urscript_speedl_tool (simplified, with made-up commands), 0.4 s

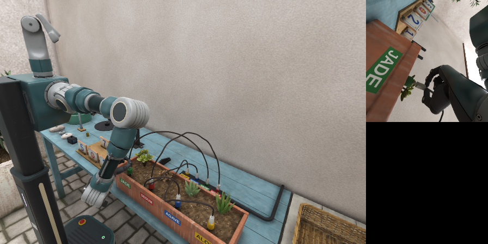R -211 504 702, 72 -4 69, -68 -17 71, 0, tips 17 37 107, 22 53 109, 7 45 63, -10 43 56, -22 42 51. Base. Camera 690, 2 40 92, 100 -6 0

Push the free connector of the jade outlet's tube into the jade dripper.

speedl(in_tool([-0.002, -0.001, -0.002, 0.00, 0.00, 0.00]), a=5)
rq_move(255)
set_thumb([0.000, 0.000, 0.000])
set_index([0.000, 0.000, 0.000])
set_middle([0.000, 0.000, 0.000])
set_ring([0.000, 0.000, 0.000])
set_little([0.000, 0.000, 0.000])
set_base([0.000, 0.000, 0.000])
